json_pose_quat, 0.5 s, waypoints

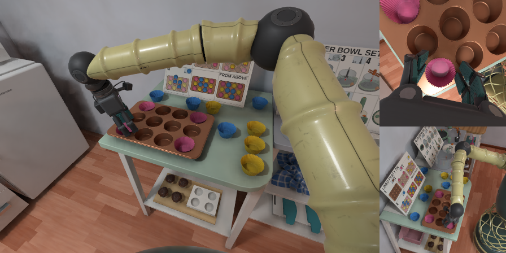R 575 319 851, 15 -21 -97, -82 -57 0, 72. Head 9 41. Camera 133 14 1264, 74 12 -66, 16 -99 0
{"arm": {"position": [0.575, 0.319, 0.851], "rotation": [0.058, 0.879, -0.459, 0.114], "gripper": 0.072}, "head": [0.162, 0.720]}

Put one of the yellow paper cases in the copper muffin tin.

{"arm": {"position": [0.568, 0.283, 0.879], "gripper": 0.082}}
